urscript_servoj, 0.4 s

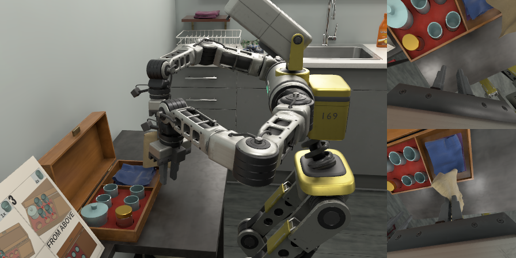R joints 105 2 -97 74 -72 83 -109, 449 74 957, 0 10 -99, 0 -99 -10, 4. L joints 88 73 -82 122 91 -86 9, 388 274 913, 13 -11 -98, -64 -77 0, 26. Torso joints 336. Base. Camera 178 1212 1452, 13 -91 -38, -99 -13 -3
servoj([1.8372, 0.0385, -1.6847, 1.2988, -1.2513, 1.4501, -1.9028]) # right
rq_move(246) # right
servoj([1.5382, 1.2689, -1.4296, 2.1223, 1.5939, -1.4944, 0.1567]) # left
rq_move(196) # left
set_torso([0.336])
set_base([0.000, 0.000, 0.0000])

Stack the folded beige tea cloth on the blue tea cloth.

servoj([1.7743, -0.0537, -1.6468, 1.0338, -1.2526, 1.4135, -2.0649]) # right
rq_move(241) # right
servoj([1.5381, 1.2693, -1.4295, 2.1215, 1.5943, -1.4941, 0.1558]) # left
set_base([0.000, 0.000, -0.0003])
